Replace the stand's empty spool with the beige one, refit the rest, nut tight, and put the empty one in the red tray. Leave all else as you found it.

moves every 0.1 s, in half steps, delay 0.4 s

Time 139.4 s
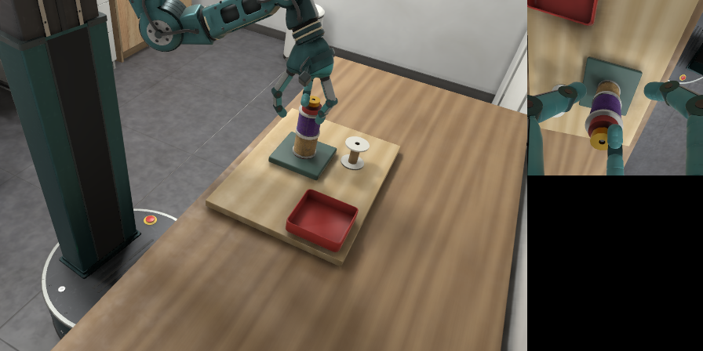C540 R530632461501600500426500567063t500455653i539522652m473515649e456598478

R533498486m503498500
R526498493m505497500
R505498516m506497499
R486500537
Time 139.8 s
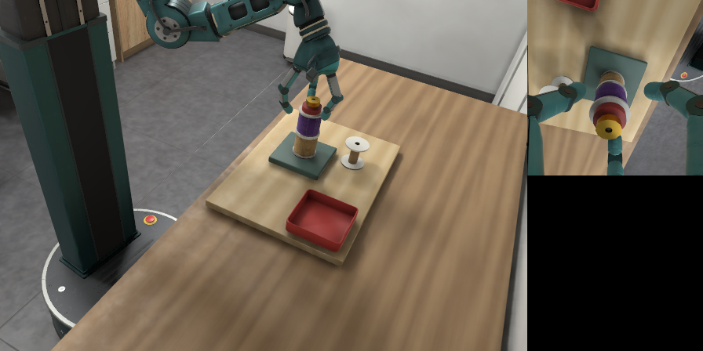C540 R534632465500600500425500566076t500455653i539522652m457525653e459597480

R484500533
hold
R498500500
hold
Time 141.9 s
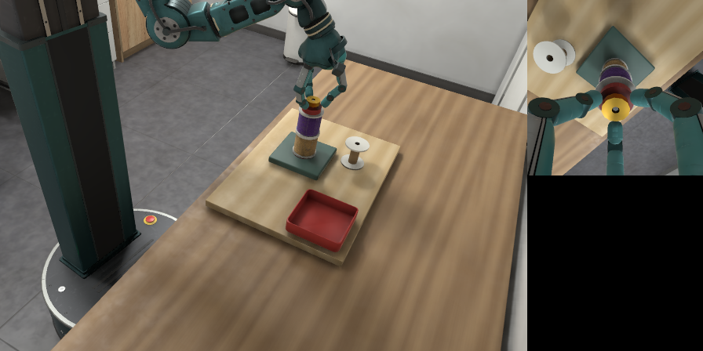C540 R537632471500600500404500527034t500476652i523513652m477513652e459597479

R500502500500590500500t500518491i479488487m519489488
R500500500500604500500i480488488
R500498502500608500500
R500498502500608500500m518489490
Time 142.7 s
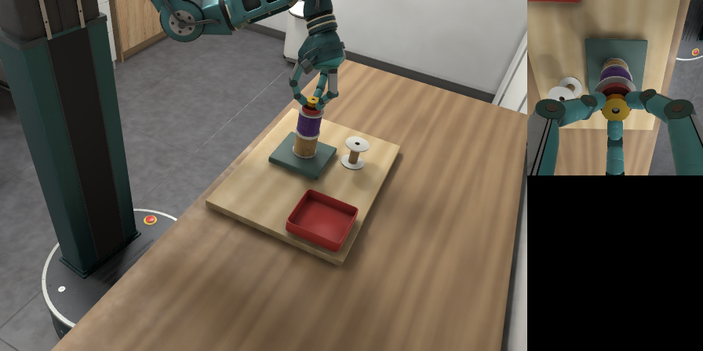C540 R538632471500600500453500588025t500480652i519511652m482510652e466594483

hold
hold
R500498502500504500500t500512495i485491493m514492493
R500498502500508500500t500504498i495497498m505497498
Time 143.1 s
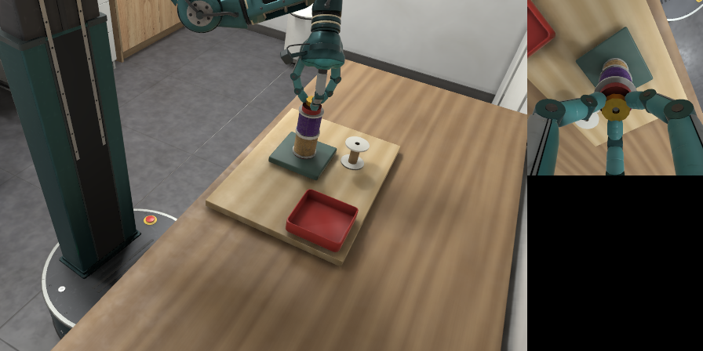C540 R538632471500600500500500600025t500480652i519511652m483510652e473589485

R500498502500510500500t500499500i501500500m499500500
R500498502500508500500t500499500m499501500
Rt500499500i501501500m498501500
R498500500502498500500t500499500i502501500m498501500
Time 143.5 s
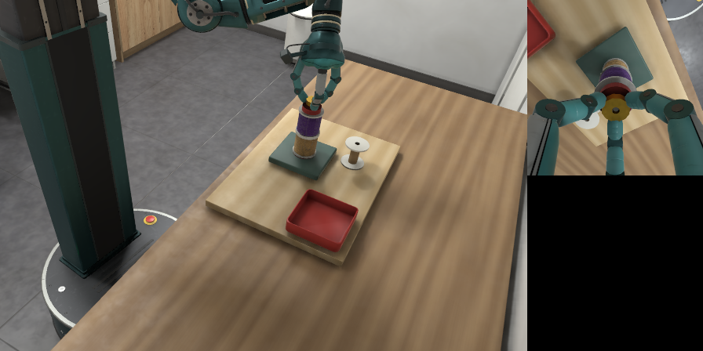C540 R538632471500600500501500600025t500479652i519511652m482510652e473589485

R498500500502484500500t500495500i505503500m495503500
R500500500500464500500t500490499i507504500m492505500
R500500500500436500500
R498500500500410500500t500496500
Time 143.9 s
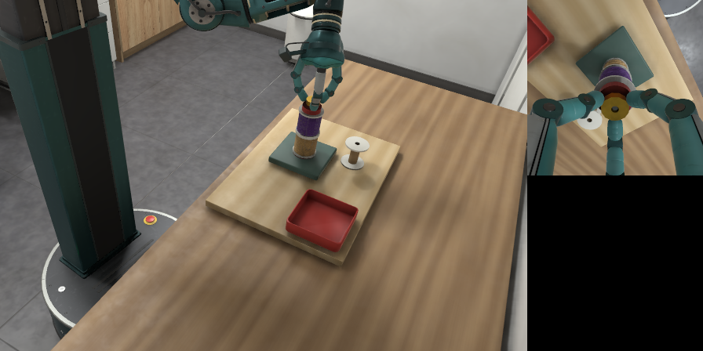C540 R538632471500600500506500600030t500476653i521512653m481511652e474589485

R498502498500398500500
R498500498500396500500
R500500500500394498500
R500500498500402498500
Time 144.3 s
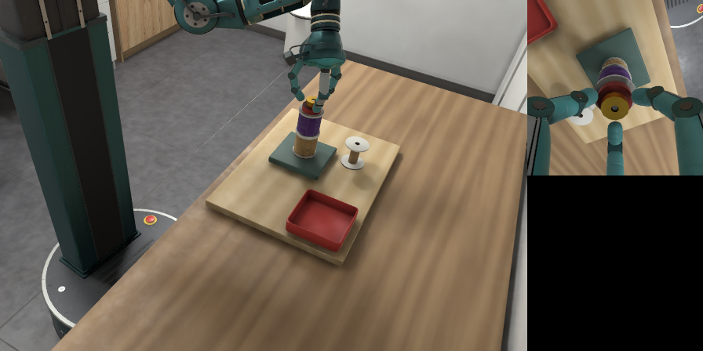C540 R538632472500600501480499598046t500468652i527515653m474515652e471591484

R500500498500438498500
R500500500500476498500
hold
R500500500
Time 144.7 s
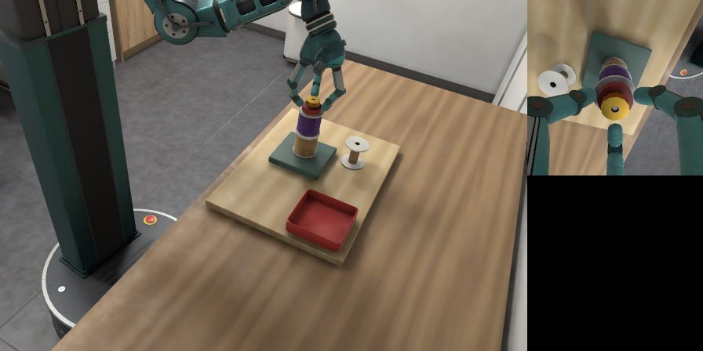C540 R538632472499600500418499557048t500467653i528516653m472516652e461596481

R500500500500500500500t500503500i497498500m502499500
R500500500500494500500t500509500i492496500m507496500
R500500500500488500500t500513500i489494500m510494500
Rt500513500i489494500m510494500
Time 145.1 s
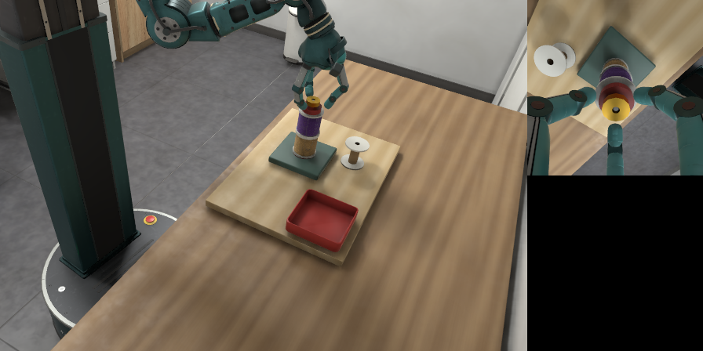C540 R538632472500600500405500532048t500467653i528516653m472516652e459597480

Rt500501499i498499499m501499499
R500500500500512500500t500503497i492496495m505497497
R500500500500530500500t500508495i487493492m510494494
R500498500500554500500t500510495i486492493m512493494
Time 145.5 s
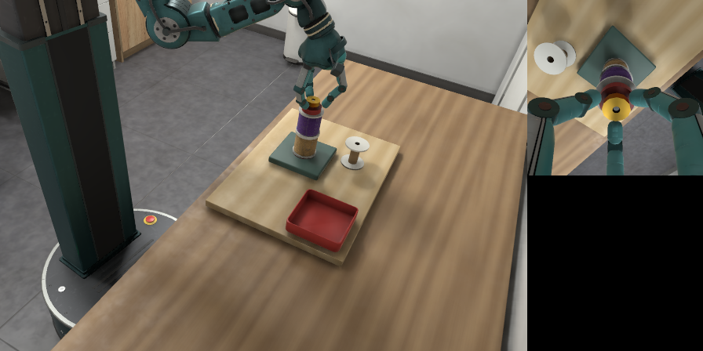C540 R538632472500600500404500528033t500476653i522513653m478513652e459597480

R500498502500572500500m511494495
R500498502500582500500t500511495i485491492m512493493
R500498502500586500500t500510496i486492493m511494494
R500498502500586500500t500511495i485491492m512493494
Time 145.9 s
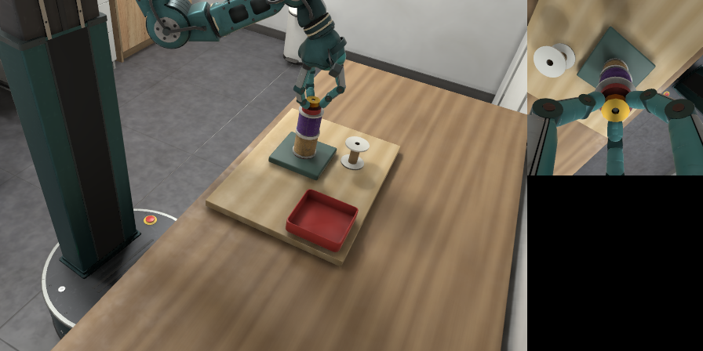C540 R537632471500600500407500537027t500478652i519511652m481511651e459597480

R500498502500580502500t500513494i483490491m514492493
R500498500500552502500t500514494i482489490m515491492
Ri483489490
Ri483489490
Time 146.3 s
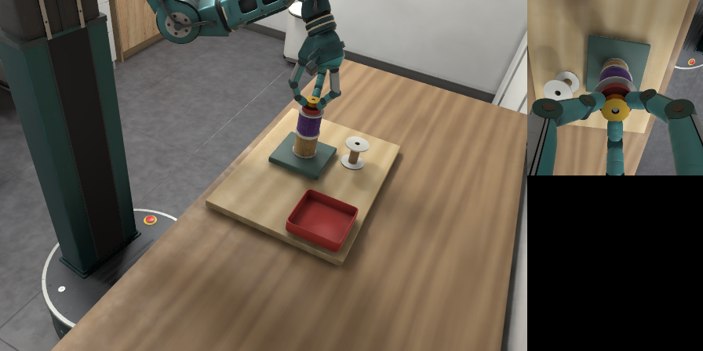C540 R537632471500600500441500581026t500479651i519511652m482510651e464595483

hold
hold
hold
R500498502500506500500t500507497i491494496m507495497
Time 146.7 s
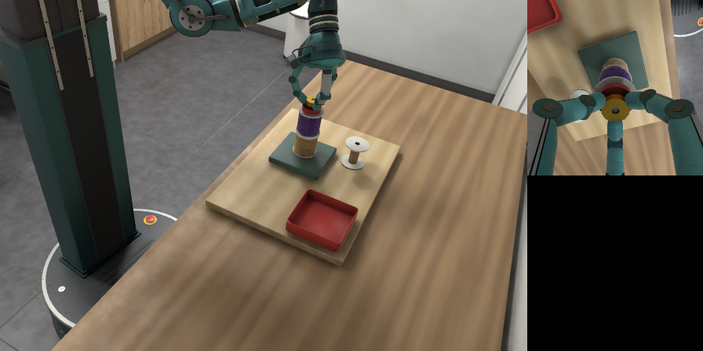C540 R538632471500600500475500597025t500479651i519511652m482510651e469592484

R500498502500510500500t500499500i499500500m501500500
R500498502500510500500i501500500m499500500
R500498500500508500500t500499500i501501500m499501500
R500498500500506500500t500499500i501501500m498501500
Rt500498500i502501500m498501500
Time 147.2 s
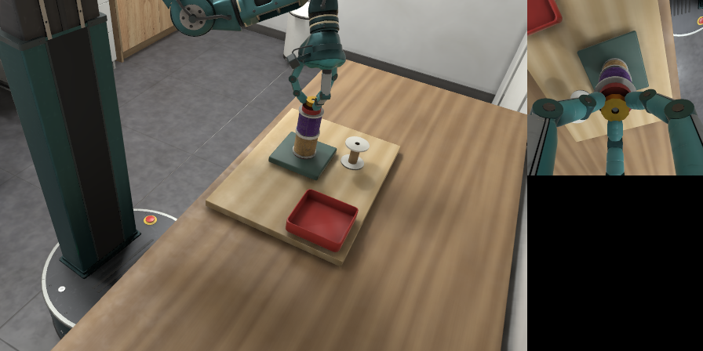C540 R538632471500600500477500597026t500478652i519511652m482510651e470592484

R500496500t500491500i508505500m492505501
R498494500t500486500i512507500m487508501
R498488500500494500500t500482500i516509500m483510501
R500482500500490500500t500482500i516509500m483510500
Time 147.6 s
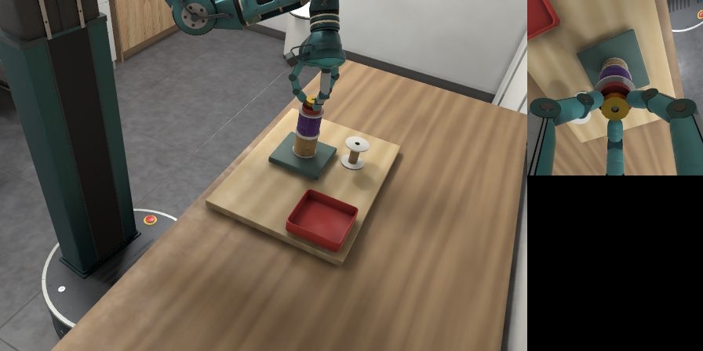C540 R538632471500600500482500598031t500476652i521512652m480511651e471591484

R504468500500484500500t500482500i516510500m483510500
R510454499500478500500t500483500i516509500m483510500
R524452499500474500500t500484500i515509500m485508500
R542458496500474500500t500490500
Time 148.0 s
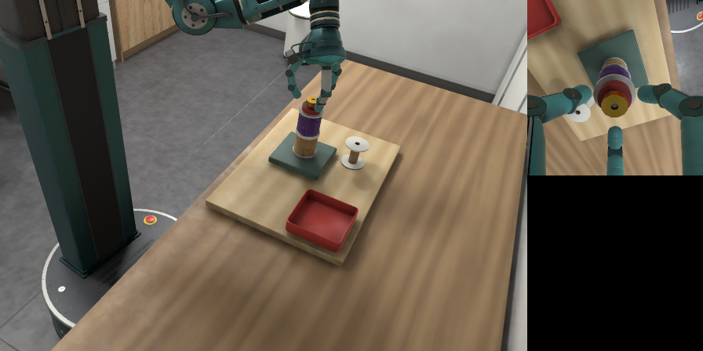C540 R537630472500600500480500598064t500459652i535520652m465520652e471591484

R562476496500472500500
R578498495500468500500
R584526495500464500500
R584546495500462498500
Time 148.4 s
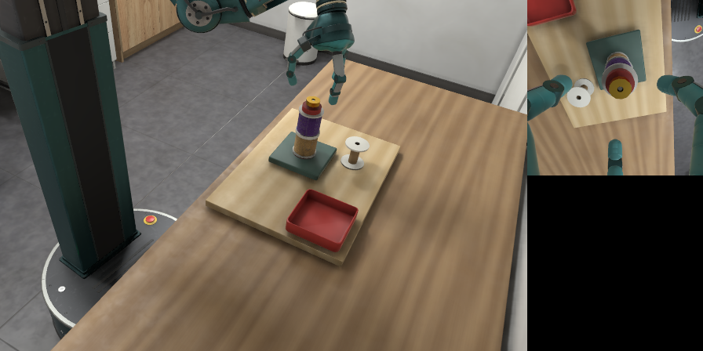C540 R541621471500600500464500593108t500437652i554531653m446531653e473590484

R570566496500462498500
R554576497500464498500
R534574500500468498500
R520564501502474496500
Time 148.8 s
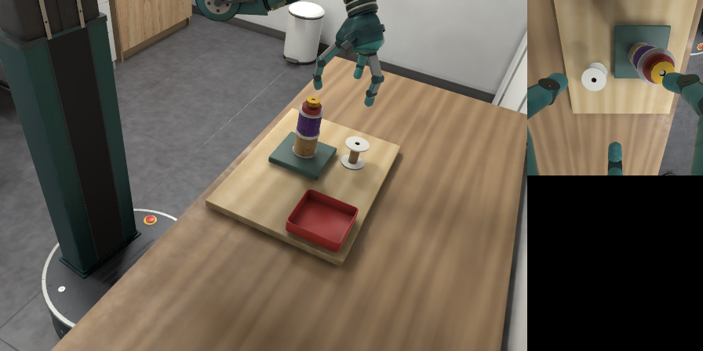C540 R557623470499600500443499582114t500434652i557533653m443533652e483582483

R510550499502482496500
R504532500500488498500
R500516500
hold
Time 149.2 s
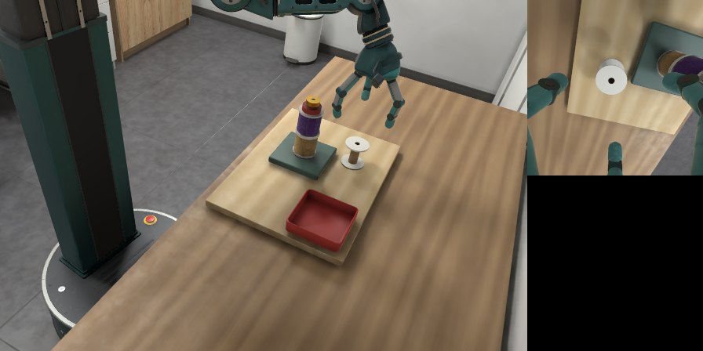C540 R567637470499600500424499565114t500434652i557533653m443533652e489576482

hold
hold
R500504500
R500516500e500516500
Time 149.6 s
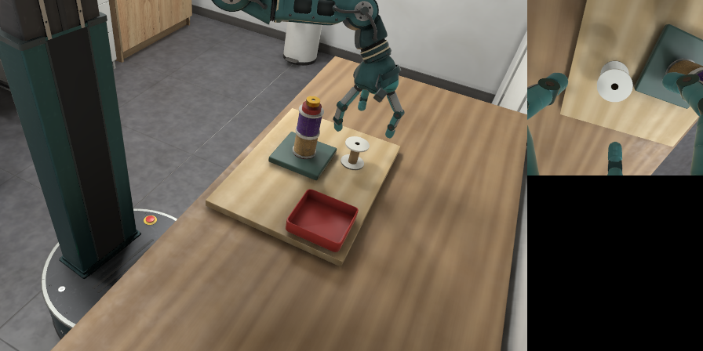C540 R568643470499600500420500560114t500434652i557533653m443533652e489576481

R500526500e498528500
R500526500e498532500
R502514500
hold
hold
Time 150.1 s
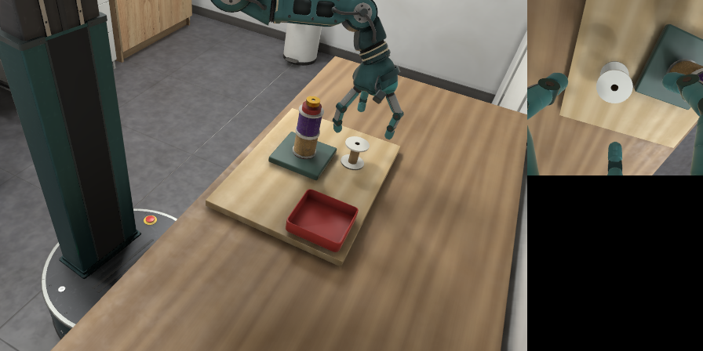C540 R568644470500600500420500560114t500434652i557533653m443533652e489577481

hold
hold
R500512502t500509500i496498500m504498500
R500526502t500514500i491495500m509495500
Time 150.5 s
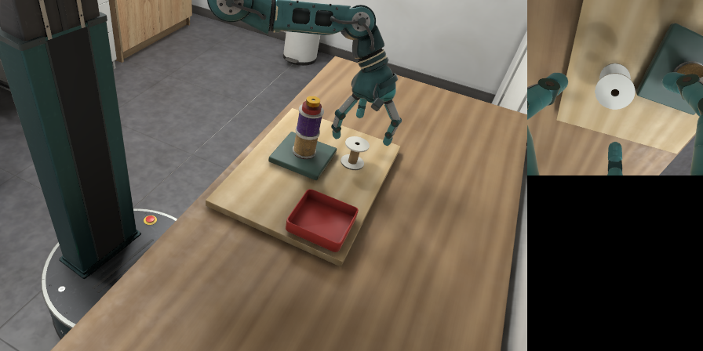C540 R568648470500600500420500560114t500434652i557533653m443533652e489581481

R502532502t500513500i490494500m510494500
R502534500t500506500i490494500m510494500
R500530500i490494500m510494500
R500524500t500502500i490494500m510494500
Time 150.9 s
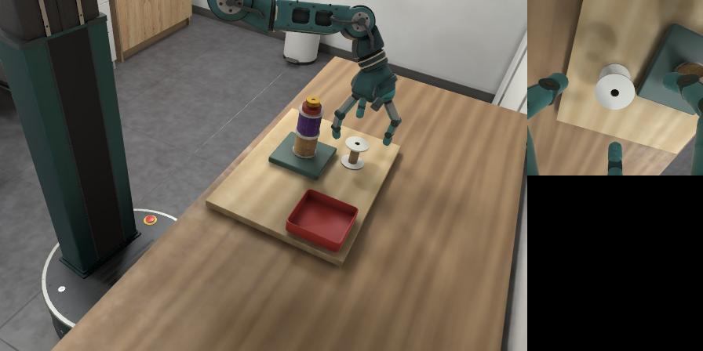C540 R568649470500600500420500560112t500437652i556532653m444532652e489580481

R500518500t500505500i490494500m510494500
R500512500t500510500i490494500m510494500
Rt500512500i489494500m510494500
Rt500512500i495497500m504497500
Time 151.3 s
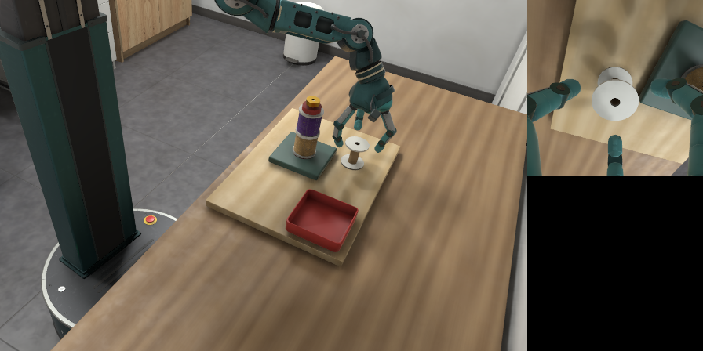C540 R568656470500600500420500560085t500448652i544525653m456525652e492577481

Rt500511500i495497500m504497500
Rt500502499i495497498m505497498
Rt500504498i489494496m511494496
Rt500508497i483491494m516491494
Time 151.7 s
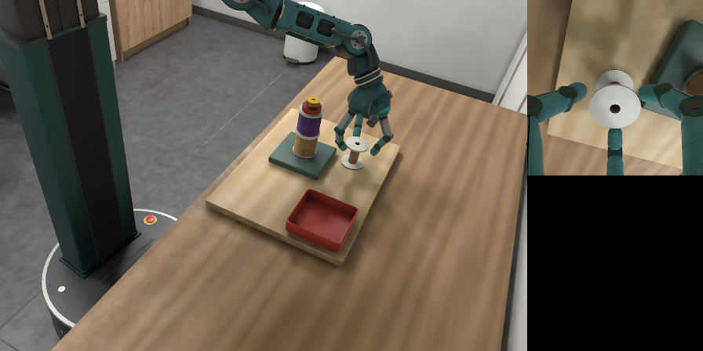C540 R568659470500600500420500560059t500458652i532518653m469518653e494575481

Ri485492494m514492495
R500498500i485492495m513493496
R500492500i486492495
R500482498
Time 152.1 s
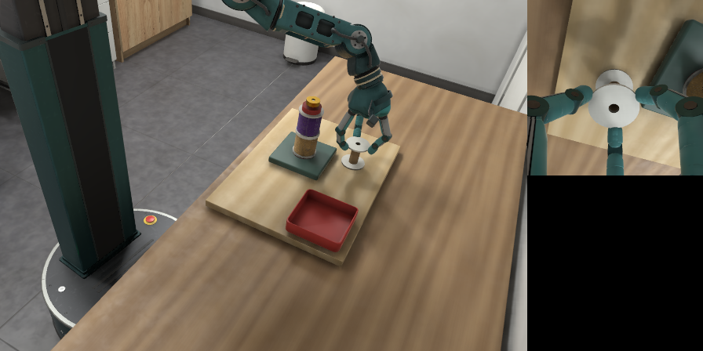C540 R568658470500600500420500560052t500463652i529517652m471516652e494575481

R496472494m513493495
R491460479500502500500
R482452461500504500500
R470454436500504500500
